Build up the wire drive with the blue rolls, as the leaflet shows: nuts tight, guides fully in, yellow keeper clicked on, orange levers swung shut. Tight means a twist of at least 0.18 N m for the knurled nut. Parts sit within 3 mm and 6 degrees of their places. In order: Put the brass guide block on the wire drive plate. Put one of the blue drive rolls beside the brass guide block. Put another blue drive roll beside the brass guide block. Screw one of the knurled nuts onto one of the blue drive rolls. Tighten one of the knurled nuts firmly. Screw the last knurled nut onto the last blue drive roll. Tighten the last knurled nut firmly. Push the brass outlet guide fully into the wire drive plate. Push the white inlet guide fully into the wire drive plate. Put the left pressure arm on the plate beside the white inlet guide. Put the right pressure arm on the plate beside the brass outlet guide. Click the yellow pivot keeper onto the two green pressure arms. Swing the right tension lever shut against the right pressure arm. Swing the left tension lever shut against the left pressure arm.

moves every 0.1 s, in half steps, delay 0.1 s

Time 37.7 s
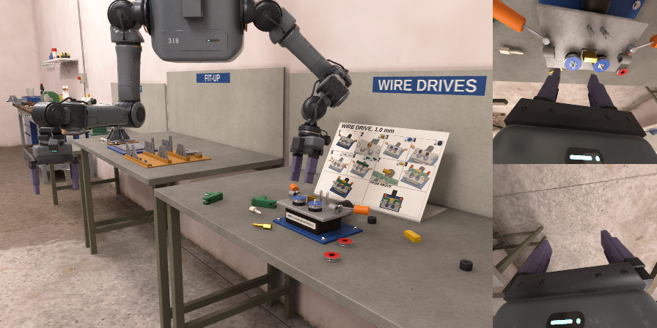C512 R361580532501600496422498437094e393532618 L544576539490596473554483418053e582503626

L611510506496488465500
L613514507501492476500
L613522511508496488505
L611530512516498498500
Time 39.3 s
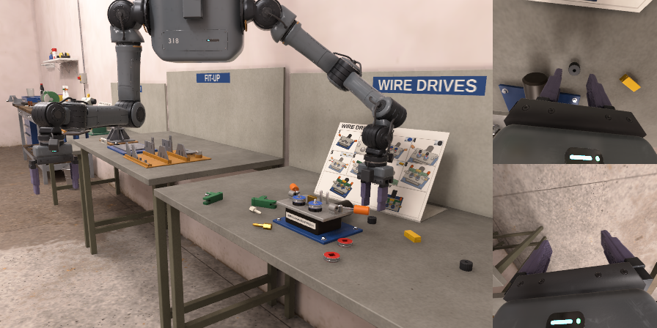C512 R361580532501600496422498437094e393532618 L595599544500600500557500418048e585499611

hold
hold
L500506500500500500492
L500514500
L497522499500498500500
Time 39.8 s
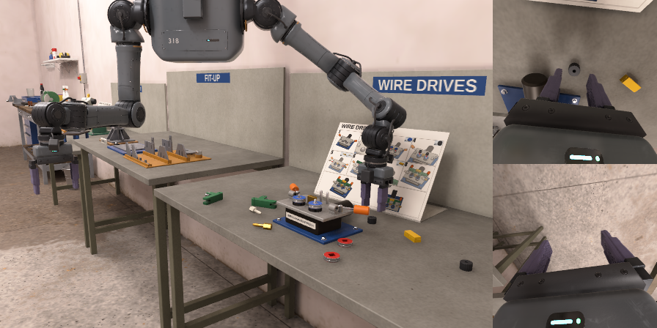C512 R361580532501600496422498437094e393532618 L595600544500600500557500418044e584500610

L497528499
L498528501
L498526501
L500520500500500500500
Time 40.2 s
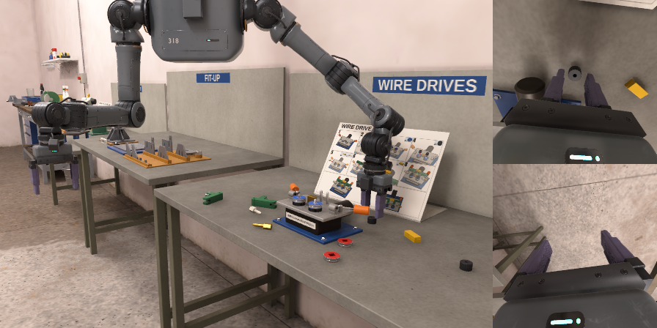C512 R361580532501600496422498437094e393532618 L595606544500600500558500418040e582502609

L500512500
L500506500
hold
hold
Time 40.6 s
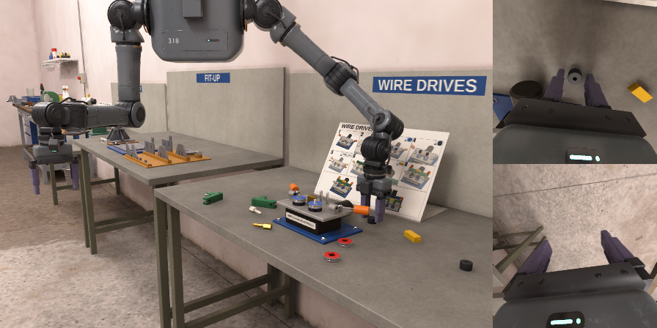C512 R361580532501600496422498437094e393532618 L595608544500600500558500418040e581503608

L500500500500500500460
hold
hold
hold
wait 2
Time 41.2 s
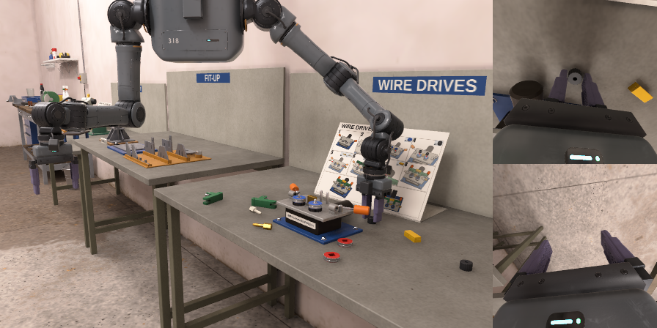C512 R361580532501600496422498437094e393532618 L595608544500600500558500418025e581503608

hold
hold
L499488498
L494474496497498497500
L482458488491492493500e509494537
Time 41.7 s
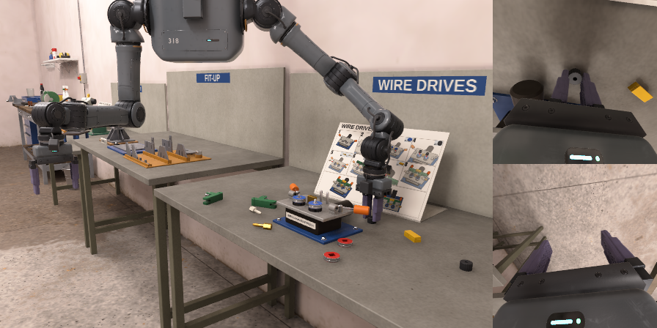C512 R361580532501600496422498437094e393532618 L594606544500600499558499419025e582502610

L464446480485488491500
L445440471479482487500
L430436462475476487500
L420440460478474494500
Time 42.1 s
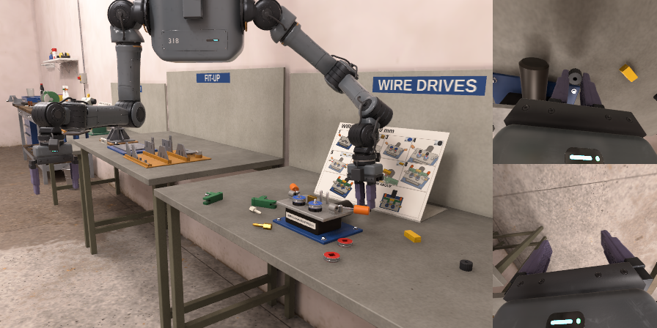C512 R362580532501600496422498437094e393532618 L585594539510599487566484427025e583501620

L413446458486474502500
L409452458495472509500
L408460461504474514500e460540434
L422474468512478514500e475516415
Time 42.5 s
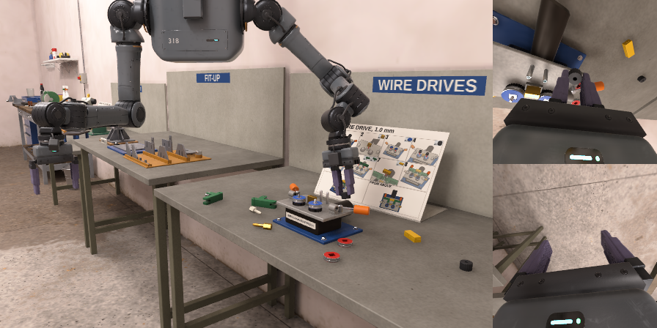C512 R361580532501600496422498437094e393532618 L565582530511598481580480444025e576509613

L437482474516482513500e505478403
L444486480518484512500e528444402
L456494488518486512500e526438411
L466500490517488510500e513452427
